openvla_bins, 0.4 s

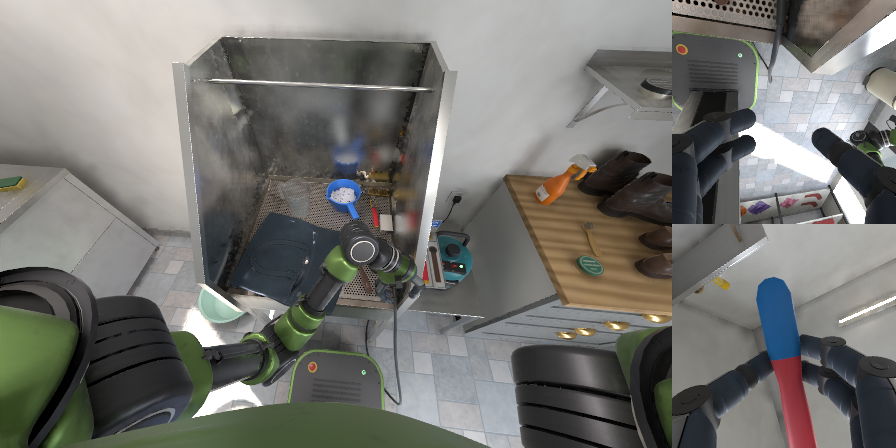R 681 410 581, 16 -94 -30, -94 -5 -35, 13, tips 0 -14 144, 12 17 146, -12 15 146. L 172 190 602, 25 72 65, 96 -14 -22, 44, tips 0 31 146, 12 -30 147, -12 -30 147. Base. Head 5 55. Camera 1655, 0 -57 -82

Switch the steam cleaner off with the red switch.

128 128 128 128 128 128 0 128 128 128 128 128 128 128 128 128 128 128 128 128 128 128 88 128 128 128 128 128 128 128 128 128 128 128 128 128 128
